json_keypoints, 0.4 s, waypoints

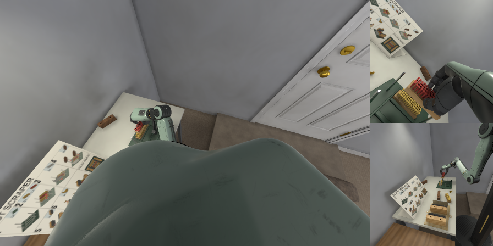R 551 -3 187, 28 10 -96, 66 70 26, 29, tips 21 33 148, 27 82 150, 5 80 149, -16 77 145. Base. Camera 82 -35 890, 39 -25 -89, -55 -83 0
{"arm": {"points": [517.1, -14.7, 301.3, 534.4, -20.5, 180.2, 566.9, 13.9, 193.1], "thumb": [20.8, 33.1, 148.4], "index": [27.2, 82.2, 149.5], "middle": [5.0, 80.2, 149.3], "ring": [-16.4, 77.2, 145.5]}, "base": [0.0, 0.0, 0.000]}

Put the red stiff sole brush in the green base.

{"arm": {"points": [506.8, -19.6, 226.4, 528.6, -20.7, 107.2, 551.6, 3.3, 116.1], "thumb": [21.4, 66.1, 136.4], "index": [26.8, 62.8, 143.8], "middle": [5.4, 71.3, 146.3], "ring": [-15.4, 73.2, 143.5]}}
